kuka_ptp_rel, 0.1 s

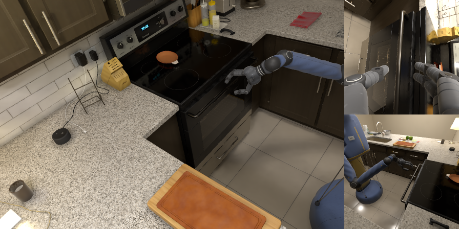R joints 31 14 -39 109 -37 -68 78, 845 109 597, 72 33 -61, 65 0 76, 64, tips 0 -44 177, 15 42 178, -15 42 178. Torso joints 717. Camera 112 1193 1611, 58 -46 -67, -73 -67 -16

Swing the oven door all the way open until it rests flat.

PTP_REL {A1 0.78, A2 0.56, A3 -1.85, A4 -1.45, A5 2.83, A6 1.21, A7 -1.06}
GRIP(55.9)
SET_thumb({thumb_x 0.0, thumb_y 6.9, thumb_z 0.0})
SET_index({index_x 0.0, index_y -6.6, index_z -0.1})
SET_middle({middle_x 0.0, middle_y -6.6, middle_z -0.1})
